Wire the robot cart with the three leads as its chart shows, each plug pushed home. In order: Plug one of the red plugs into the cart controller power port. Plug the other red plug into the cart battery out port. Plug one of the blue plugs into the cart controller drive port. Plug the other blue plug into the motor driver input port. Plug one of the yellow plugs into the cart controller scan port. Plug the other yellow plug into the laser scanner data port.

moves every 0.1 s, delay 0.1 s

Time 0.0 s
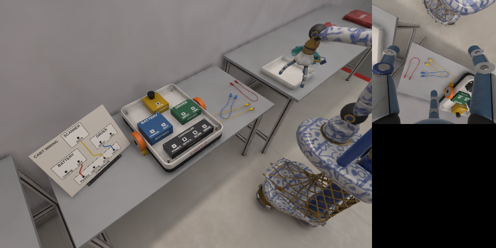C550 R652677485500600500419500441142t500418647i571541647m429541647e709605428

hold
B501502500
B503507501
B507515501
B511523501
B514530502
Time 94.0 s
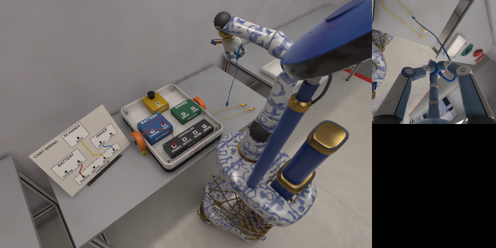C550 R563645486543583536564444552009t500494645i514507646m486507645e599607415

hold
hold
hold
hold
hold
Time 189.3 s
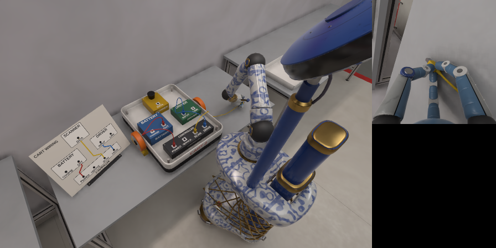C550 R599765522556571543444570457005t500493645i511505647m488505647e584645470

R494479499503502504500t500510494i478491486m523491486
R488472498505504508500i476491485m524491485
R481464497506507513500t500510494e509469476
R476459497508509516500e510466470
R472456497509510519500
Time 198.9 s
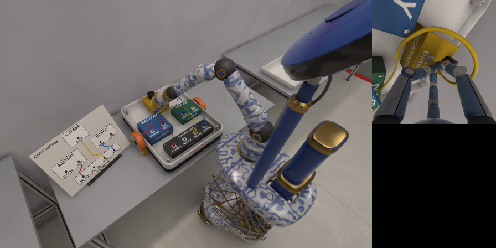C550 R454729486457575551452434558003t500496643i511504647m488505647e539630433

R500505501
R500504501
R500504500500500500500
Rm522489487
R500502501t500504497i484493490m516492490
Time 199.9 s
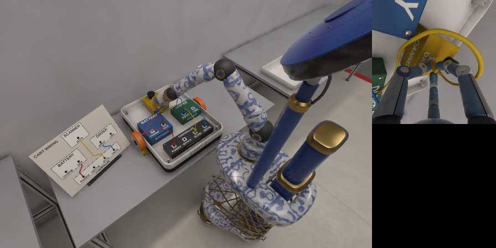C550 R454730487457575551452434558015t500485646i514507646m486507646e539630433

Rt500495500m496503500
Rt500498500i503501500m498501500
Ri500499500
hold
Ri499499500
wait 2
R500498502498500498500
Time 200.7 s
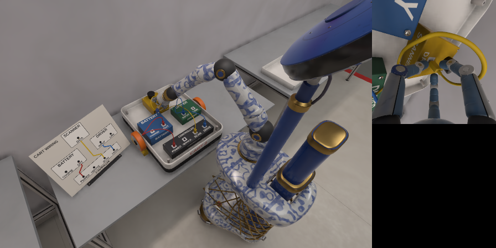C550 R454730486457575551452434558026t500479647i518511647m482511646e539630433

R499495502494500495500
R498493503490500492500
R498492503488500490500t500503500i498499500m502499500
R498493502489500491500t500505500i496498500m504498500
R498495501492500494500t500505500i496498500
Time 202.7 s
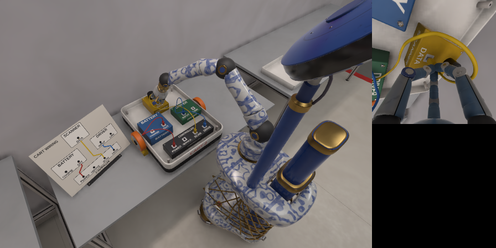C550 R452727488470589535444454569000t500495644i508505646m492505645e542637446

R500512501i494496497
Rm506496497
hold
hold
R500504501
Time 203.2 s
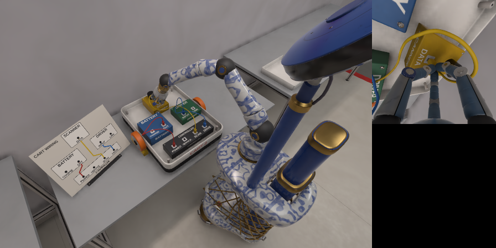C550 R452728488470589535444454569002t500495644i509506646m490507646e542638446

R500501501
R500499501
R500497500
hold
hold
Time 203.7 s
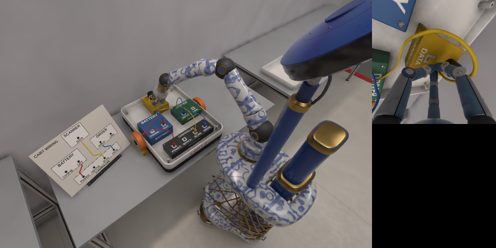C550 R452727488470589535444455569000t500494645i508504646m492504645e542637446

Rt500498500i498500499m502500499
Rt500491501i505504500m495503500
Rt500486501i510506501m491506501
Ri510507501m490507501
Rm493505501
R500499500m497502501
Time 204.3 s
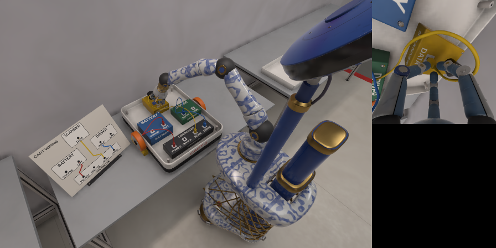C550 R452727489471589534444455569019t500482646i515508646m485509646e542637446

Ri501501500
hold
hold
R500499502498500497500
R499499503494500495500
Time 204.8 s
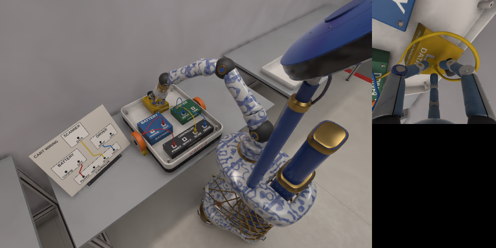C550 R452727489471589534443455569025t500480646i518511646m482511647e542637446

R497499505490500492500
R497499506487500489500t500502500i499499500m503498500
R497499505488500490500t500504500i497498500m505497500
R498499503492500494500
R500499501496500497500t500504500i496498500m505497499
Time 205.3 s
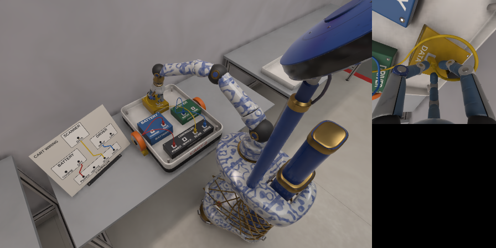C550 R451727491485597517438478575020t500482646i516510646m485509647e536649451

Rt500504500i496498500m505497499
R500501499t500504500i496498500m504497500
R501500498t500504500i496498500m504498500
R501500497t500499500i496498500
R501500497t500501500i499500500m501500500
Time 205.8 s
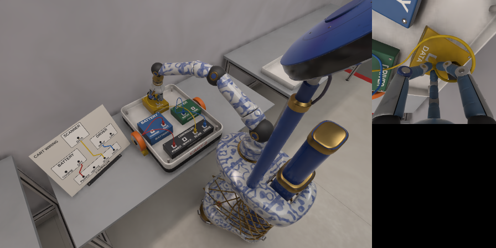C550 R452726490487598515438480576008t500488646i512507646m491505647e535652452

R501500497t500507497i491494495m509495495
R502501497t500515493i483490489m518490488
R501503498t500518489i477487483m523486482
R500504499t500513493i481490487m520489486
R500505500t500514492i479489486m521489485
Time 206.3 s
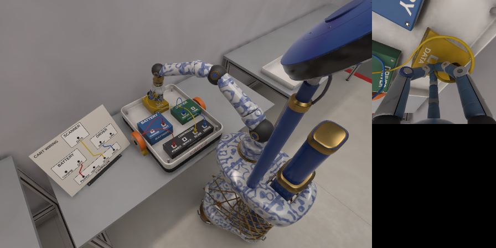C550 R452727489487598515438480576001t500493644i509504645m493503645e535651451

R500507500i478489485m522488484
R500509500
R500510500
hold
R499510500
hold
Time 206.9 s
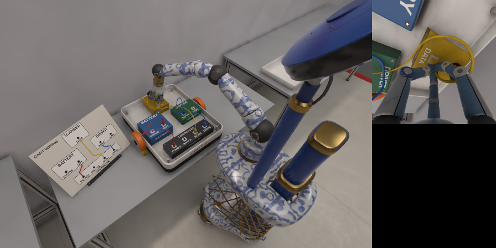C550 R452727489487598516438479576001t500493644i509504645m493504645e536650451

hold
R499505500
R499501500
R500498500
R500497500
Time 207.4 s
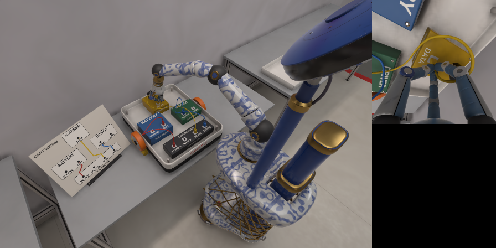C550 R452727489487598515438480576001t500493644i509504645m493503645e535651451

R500496500
Ri479489485
R500498499t500508495i485493490m515492490
Rt500496499i499501497m501501497
Rt500487502i508506501m490507501
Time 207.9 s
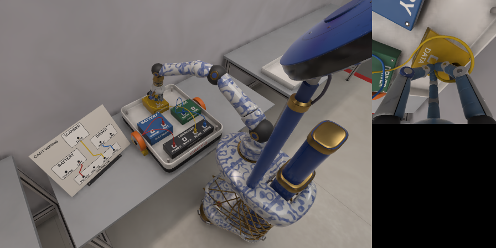C550 R452727489487598515438480576001t500493645i509504645m493503645e535650451

Rt500486502i509507501m489508501
R500498500i510507502m488508502
R500499501t500496501i506504502m495503501
hold
Ri502502501
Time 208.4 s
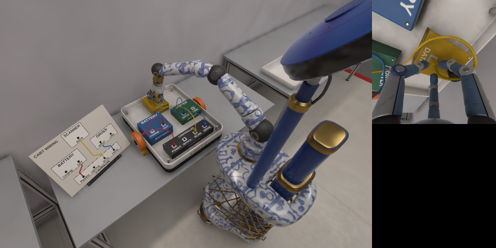C550 R452726489487598515438480576028t500478646i519511646m481511646e535650451

Rt500501500i501501500
Ri500501500
Rt500497500i503502500m498501500
R501497499t500492500i507505500m494504500
R501494499501500501500i508505500
R501491498503500502500i507504499m495503500
R502491497506500505500
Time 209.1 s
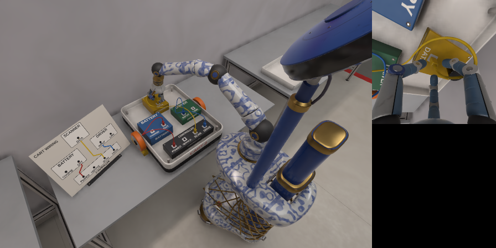C550 R452725489486598516438479576039t500473647i525515647m477513646e536649451

R503490495511500509500
R504490494515500511500i501500500
R503491493515500512500i500500501e517467480
R503493494514499511500i499499501e512472479
R503495495510499509500i498499500e506480481
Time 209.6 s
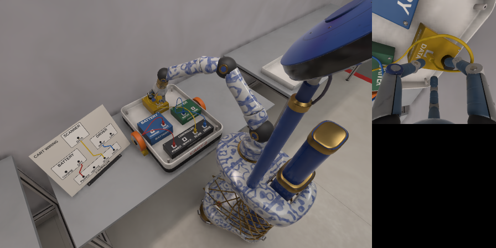C550 R453720487472589535443455569045t500471647i529516646m475515647e544634444

R502496496507500506500i498499500e502488485
Ri498499500e500495492
R500499500501500501500
R500499500i499500500
Ri499500500
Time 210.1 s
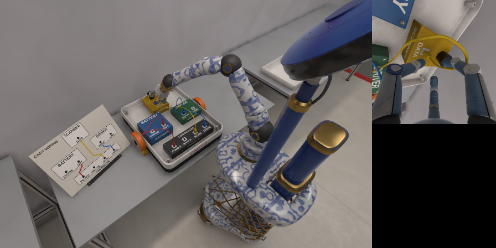C550 R453718486463582544448442563042t500471647i526515647m475515647e546628437

hold
hold
R500494500t500494500i505503500m495503500
R500488499t500491500i508505500m492504500
R501479499i509505500m493504500
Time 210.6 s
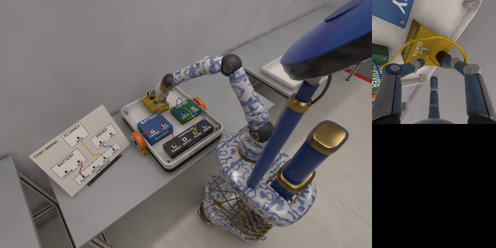C550 R454717486463582544448442563047t500468647i526515647m473516647e546627437

R501471498i507504500
R503463495499500499500i503502500
R504460491497500497500
R507462483493500494500i499500500
R509467474489500491500
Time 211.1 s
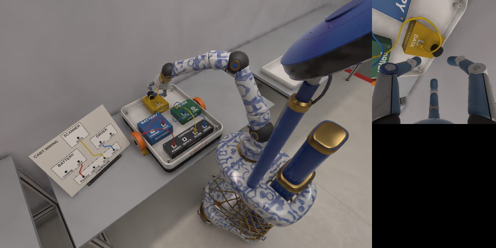C550 R455699483465584542446445564061t500462647i534520647m467519647e551623435

R512471466485500488500i499499500
R513476461482500486500
R512480464483500486500e490508506
R510484469485500488500
R508489479489500491500
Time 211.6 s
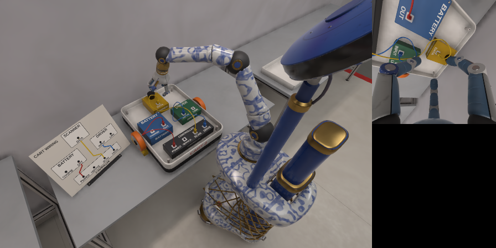C550 R462686464484597518438476575060t500462647i533519647m467519647e552622434

R505494486493500494500
R502497493496501496500
R501499497
hold
hold
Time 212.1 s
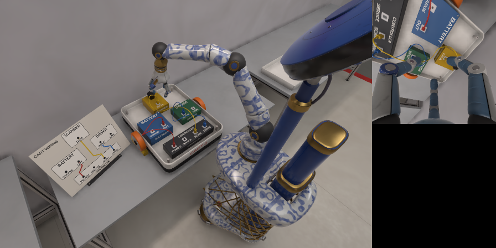C550 R464683459492599509437488577060t500462647i533519647m467519647e549624435

hold
hold
hold
hold
hold
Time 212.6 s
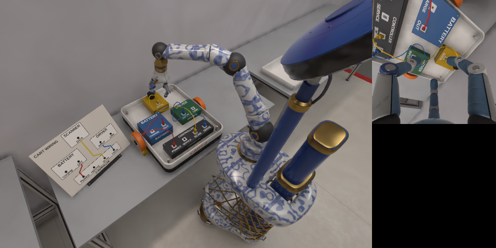C550 R464683459492599509437488577060t500462647i533519647m467519647e549624435

hold
hold
hold
hold
hold
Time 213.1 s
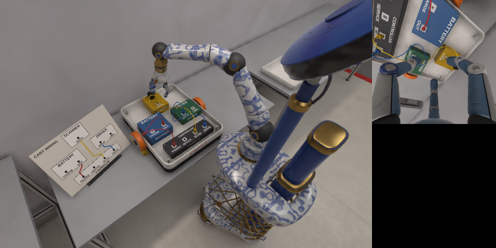C550 R464683459492599509437488577060t500462647i533519647m467519647e549624435

done
